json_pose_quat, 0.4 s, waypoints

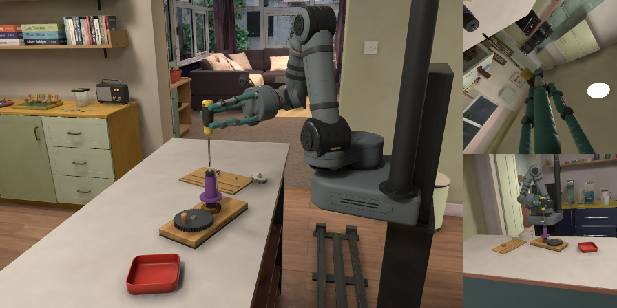R 403 253 301, 46 89 -4, -89 46 -1, 40. Base. Camera -56 1077 520, 42 -85 -33, -90 -43 -2
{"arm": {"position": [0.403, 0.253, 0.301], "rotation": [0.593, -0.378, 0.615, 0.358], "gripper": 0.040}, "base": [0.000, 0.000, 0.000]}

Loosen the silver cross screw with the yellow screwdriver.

{"arm": {"position": [0.404, 0.252, 0.289], "rotation": [0.595, -0.374, 0.616, 0.357], "gripper": 0.031}}
